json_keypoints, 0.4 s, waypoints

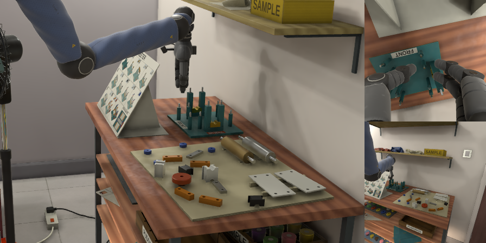R 890 -449 911, 7 2 -100, 89 44 7, 37, tips 0 -31 176, 15 29 178, -15 29 178. Base. Camera -1152 -1305 1464, 88 37 -30, 39 -92 4
{"arm": {"points": [881.4, -451.2, 1030.6, 864.7, -461.6, 908.8, 915.5, -436.6, 913.0], "thumb": [0.0, -30.5, 176.4], "index": [15.2, 28.6, 178.2], "middle": [-15.2, 28.9, 178.1]}, "base": [0.0, 0.0, 0.000]}

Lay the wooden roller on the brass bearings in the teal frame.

{"arm": {"points": [760.0, -532.2, 1017.2, 744.4, -532.5, 894.8, 801.4, -529.7, 901.0], "thumb": [0.0, -31.5, 176.4], "index": [15.2, 30.6, 178.2], "middle": [-15.2, 30.9, 178.1]}, "base": [0.0, 0.1, 0.001]}
